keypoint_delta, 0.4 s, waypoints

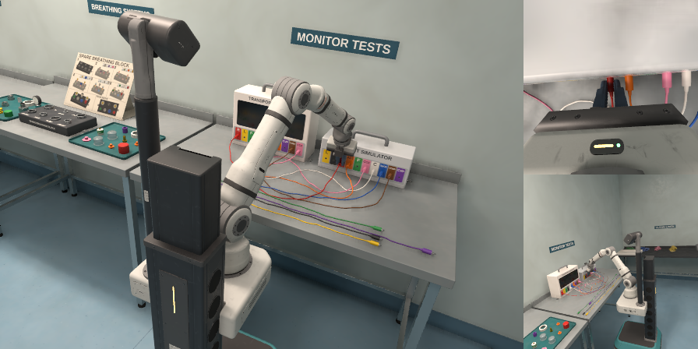R 380 677 1413, 18 91 37, 90 0 -43, 11. Base. Camera 1557, 3 47 88, 100 -7 0

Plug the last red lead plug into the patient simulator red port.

R500499499487501506512501494 B500500500
